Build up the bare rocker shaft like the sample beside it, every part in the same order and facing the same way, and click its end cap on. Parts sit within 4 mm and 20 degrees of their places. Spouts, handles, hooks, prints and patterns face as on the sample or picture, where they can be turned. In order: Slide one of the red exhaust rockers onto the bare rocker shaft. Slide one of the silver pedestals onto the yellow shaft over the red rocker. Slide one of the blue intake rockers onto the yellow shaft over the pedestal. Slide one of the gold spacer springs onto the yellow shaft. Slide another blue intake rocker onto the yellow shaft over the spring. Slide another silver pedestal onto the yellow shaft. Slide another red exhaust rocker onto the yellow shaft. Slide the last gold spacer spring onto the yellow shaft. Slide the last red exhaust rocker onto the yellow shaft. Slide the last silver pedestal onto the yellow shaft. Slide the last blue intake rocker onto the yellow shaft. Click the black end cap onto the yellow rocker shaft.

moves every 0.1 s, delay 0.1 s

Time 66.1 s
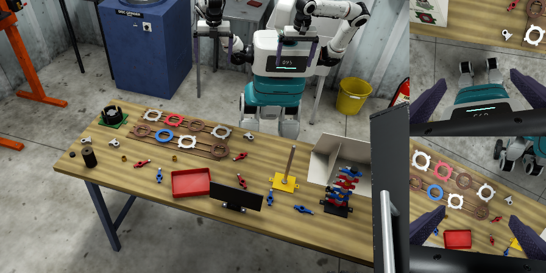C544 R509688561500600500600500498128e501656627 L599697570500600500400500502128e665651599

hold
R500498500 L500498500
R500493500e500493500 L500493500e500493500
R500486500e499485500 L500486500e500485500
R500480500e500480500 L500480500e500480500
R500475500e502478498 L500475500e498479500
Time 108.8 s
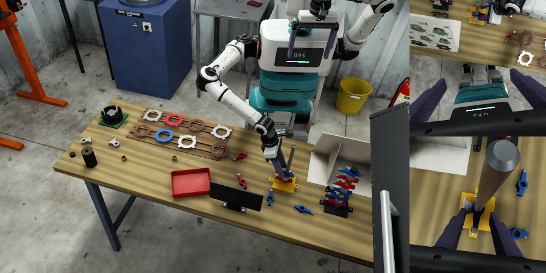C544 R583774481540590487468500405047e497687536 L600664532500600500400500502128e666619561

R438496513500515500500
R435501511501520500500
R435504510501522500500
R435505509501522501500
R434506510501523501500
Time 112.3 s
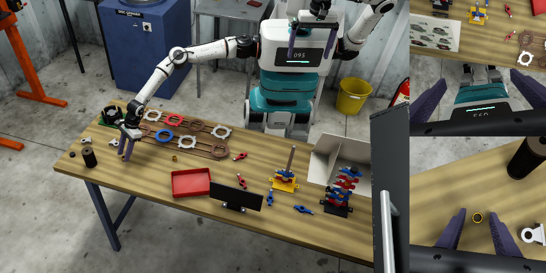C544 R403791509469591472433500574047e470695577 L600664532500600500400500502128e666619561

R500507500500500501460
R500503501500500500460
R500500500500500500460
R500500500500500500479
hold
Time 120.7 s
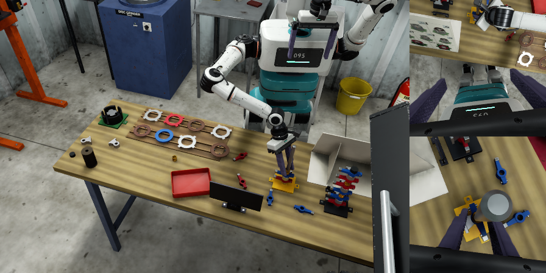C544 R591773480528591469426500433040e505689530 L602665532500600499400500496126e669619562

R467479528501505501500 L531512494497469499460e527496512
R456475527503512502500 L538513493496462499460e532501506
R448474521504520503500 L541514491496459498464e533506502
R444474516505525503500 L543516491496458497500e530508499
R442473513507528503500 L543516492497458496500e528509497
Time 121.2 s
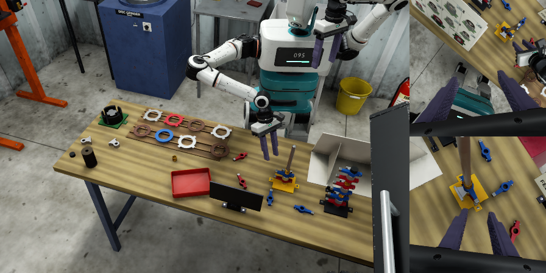C544 R569760492519592467413500452040e487681545 L621672528505600494424500436058e685620566

R441473512507529502500 L543515492498458496500e523507502
R442473511507530502500 L543515492498457496500e522508501
R442473511507530501500 L543515494498457495500e520508501
R442473511507530500500 L543515494499458495500e519510498
R443474512508530500500 L542515494500458495500e520512496
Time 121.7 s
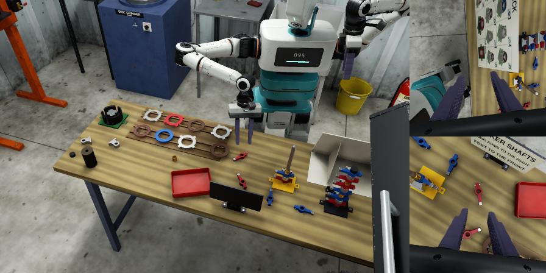C544 R534744498498597474401501510040e476677562 L648682525517599500502500400052e698625566

R444473512508529499500 L542515494501458495500e520514494
R444473512507529498500 L542515494502458495500e520515495
R444473513506530498500 L541515495502458496500e521517495
R444472513506530497500 L540515495503458496500
R445472512506530496500 L540516495503458496500e522519497
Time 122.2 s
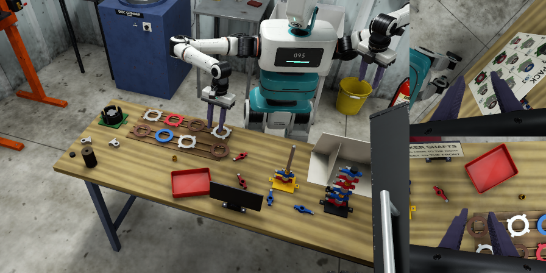C544 R506731504493599488418501557040e471677575 L668689523517597517569501427052e710634564

R446473511505529496500 L538515495504458497500e523521499
R448474511504528496500 L538515495504458498500e524525500
R454477510504525496500 L538515494504458498500e523525502
R463480508503521497500 L537516493505458499500e523527503
R474486505502515498500 L537515492505458500500e521526506
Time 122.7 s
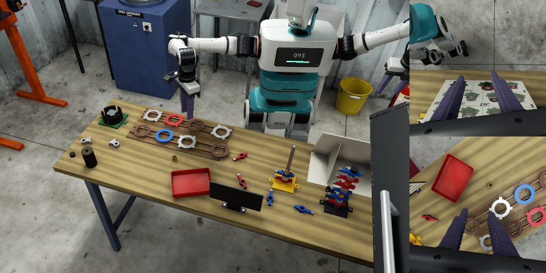C544 R477716509499600499459501591040e470677579 L692699520496594534600501508052e723648565

R484492503501509499500 L537515492504458500500e520525509
R492496502 L536515492504459500500e519525510
R498498501500501501500 L536515491504459501500e518526511
R500500500 L537516489503458503500e518530512
L537516488502458503500e516528514
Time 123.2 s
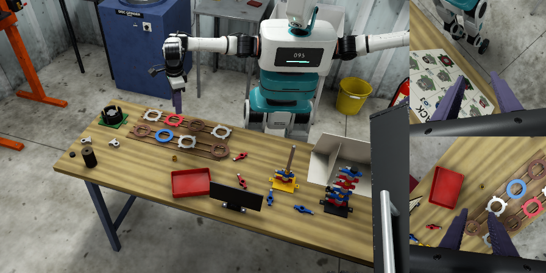C544 R473714510500600500467500594040e470676579 L710706516469591529569500573052e734663570

L537515488502459503500e514528515
L536514488502460503500e512526515
L533513489501464503500
L527511490500471502500
L519507493500480502500
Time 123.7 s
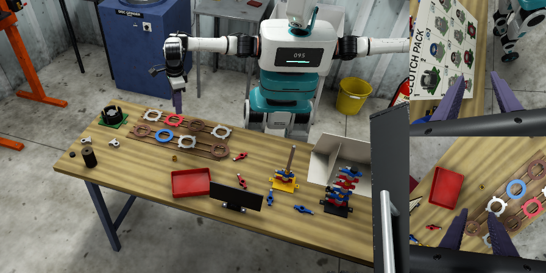C544 R473714510500600500467500594040e470676579 L730714510451587501501500600052e740675579

L511504496500488501500
L505502497
L501500499
hold
L500500500500500500500
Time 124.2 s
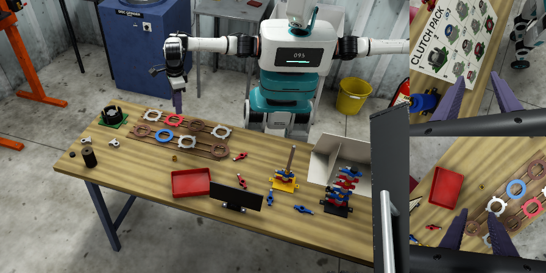C544 R473714510500600500467500594040e470676579 L734716508450587493485500599052e740677580

L500500500
B500500495
B500500486
B500500475
R499500500 B500500465
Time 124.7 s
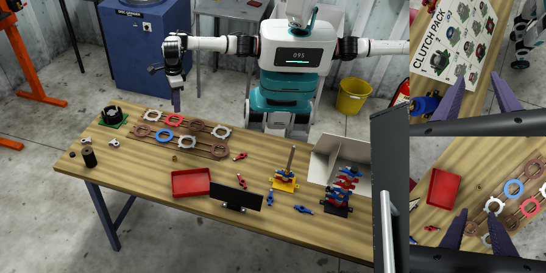C544 R469714515500600500471500596040e469676584 L730716503450586495489500599052e739677575

R499500501 L499500499 B500500456
L499500499 B500500448
B500500441
L499500500 B500500434
R499500501 B500500429
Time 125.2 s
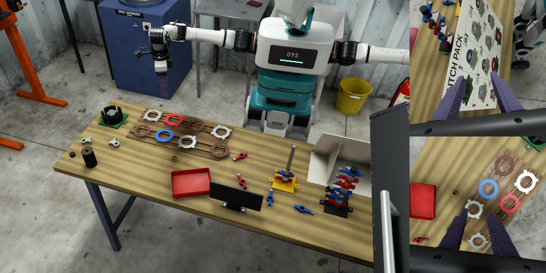C544 R451714550500600500494500600040e467676613 L701716476450586507513500599052e729677547

R499500501500501500500 B500500426
B500500423
B500500422
B500500422
B500500423
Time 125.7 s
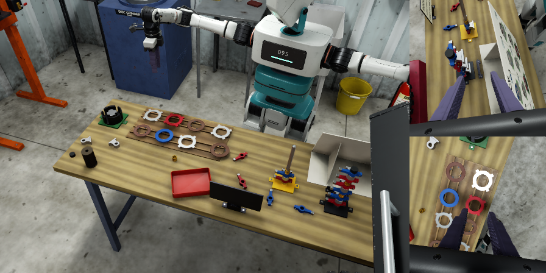C544 R441714594500600500522500598040e474677654 L662716455454587520539499592052e705677514

B500500426
B500500431
B500500436
B500500443
B500500450
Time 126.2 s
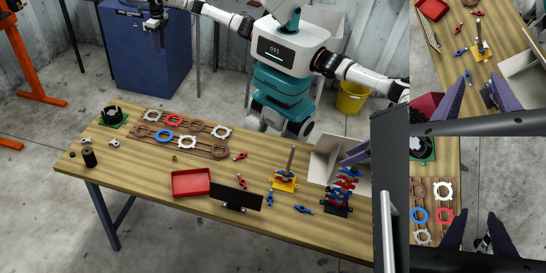C544 R442714637500600500546500589040e491677686 L621716446461587531561499579052e678677491

R500500499 B500500459
B500500468
L501500500 B500500478
R500500499 B500500488
R500500498500499500500 L502500499
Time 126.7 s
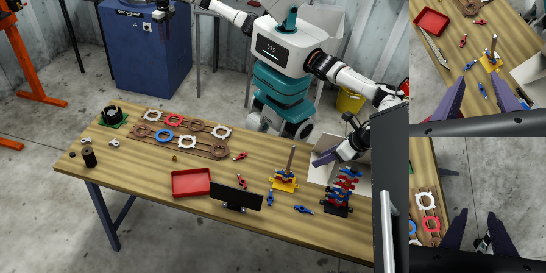C544 R446714654500600500555500583040e500676698 L603716445464587535570500572052e664677484

hold
hold
hold
hold
L500508500
L500518500
